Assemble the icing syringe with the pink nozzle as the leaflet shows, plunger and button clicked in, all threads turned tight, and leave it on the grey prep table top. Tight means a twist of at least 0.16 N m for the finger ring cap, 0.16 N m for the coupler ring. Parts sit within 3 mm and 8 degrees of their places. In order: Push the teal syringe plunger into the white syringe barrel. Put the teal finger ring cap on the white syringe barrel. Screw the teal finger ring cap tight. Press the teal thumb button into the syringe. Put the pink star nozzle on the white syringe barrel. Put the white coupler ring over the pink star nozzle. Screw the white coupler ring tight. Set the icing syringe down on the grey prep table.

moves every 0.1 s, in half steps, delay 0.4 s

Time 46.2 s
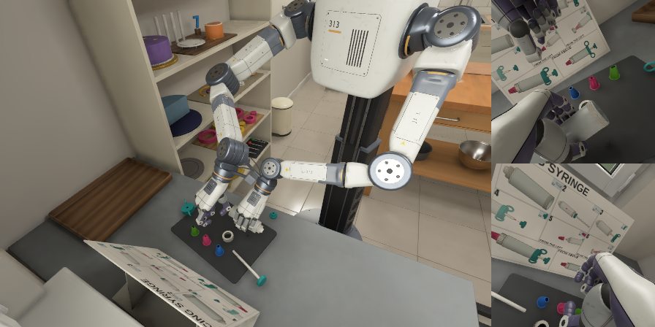C539 R469654367502600497423499437017t517524606i517569608m506544574r490540566l478539560e476583464 L489676386475595518560500580036t516479624i521428625m504428625r488428621l472431609e591610365

R525538485499506501500t500503501i500499501m500500501r500500501 L554496470533492548500
R527538488501508501500t500502500l500500501 L559494475531490548500
R524534491503510503500t500503499i501497499m500500499r500500499l500500499 L560492483525490545500
R521530494504512504500t500502500i500501500m500501500r500501500l500499500 L560494491521490538500t498469490i500518495
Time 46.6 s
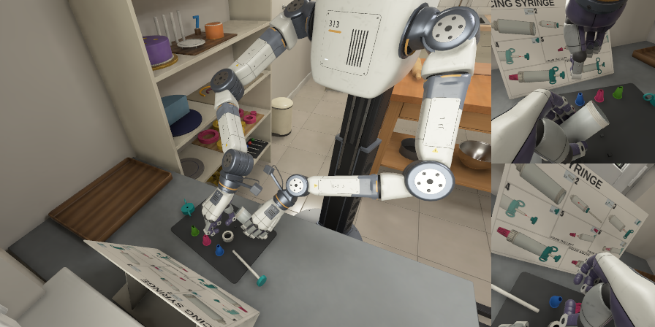C539 R473662364504600495422500437013t517525606i518564607m506544573r490540565l479539559e481587461 L495674379446575537556500583036t516479624i520428626m504428625r488428621l472431610e612613361

R517528495506512503500i500501500m501500500r500501500l500499500 L560496497520490536500
R516534496506510503500m500500501r500500501l500500501 L568500503518486538500
R513540499504510502500 L576506509518484540500
R508540500503508503500 L567516514519482545500
